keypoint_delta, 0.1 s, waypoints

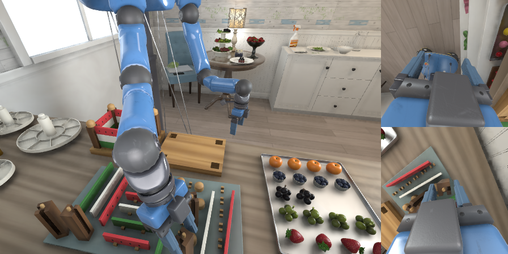R -19 413 185, 32 92 -21, -55 0 -83, 46. L 240 553 790, 0 100 0, -55 0 -83, 94. Base. Camera 539, 0 57 82, 100 1 0

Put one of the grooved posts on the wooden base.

R501499501477501465521501532 L500500500 B500500500
